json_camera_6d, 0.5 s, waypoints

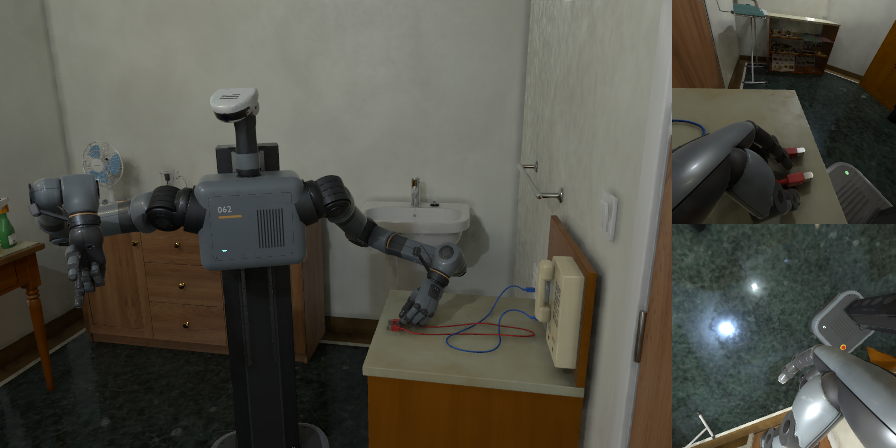R -530 132 1067, 27 65 -71, -4 75 66, 41, tips 17 7 124, 27 85 125, 6 44 75, -13 40 67. L 190 269 1468, -58 69 43, 9 -47 88, 13, tips 17 -26 123, 25 -67 125, 6 -44 75, -13 -40 67. Base. Camera 661, -3 -97 -26
{"right": {"position": [-0.530, 0.132, 1.067], "rotation": [-0.960, 0.151, -0.234, -0.044, 0.748, 0.662], "gripper": 0.041, "thumb": [0.017, 0.007, 0.124], "index": [0.027, 0.085, 0.125], "middle": [0.006, 0.044, 0.075], "ring": [-0.013, 0.040, 0.067]}, "left": {"position": [0.190, 0.269, 1.468], "rotation": [-0.811, -0.546, -0.209, 0.093, -0.474, 0.876], "gripper": 0.013, "thumb": [0.017, -0.026, 0.123], "index": [0.025, -0.067, 0.125], "middle": [0.006, -0.044, 0.075], "ring": [-0.013, -0.040, 0.067]}, "base": [0.000, 0.000, 0.000]}

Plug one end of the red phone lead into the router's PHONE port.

{"right": {"position": [-0.530, 0.132, 1.067], "rotation": [-0.960, 0.151, -0.234, -0.043, 0.748, 0.662], "gripper": 0.041, "thumb": [0.017, 0.008, 0.124], "index": [0.027, 0.085, 0.125], "middle": [0.006, 0.044, 0.075], "ring": [-0.013, 0.040, 0.067]}, "left": {"position": [0.190, 0.274, 1.469], "rotation": [-0.810, -0.546, -0.213, 0.087, -0.472, 0.877], "gripper": 0.013, "thumb": [0.017, -0.026, 0.124], "index": [0.025, -0.067, 0.125], "middle": [0.006, -0.044, 0.074], "ring": [-0.013, -0.040, 0.067]}, "base": [0.000, 0.000, 0.000]}
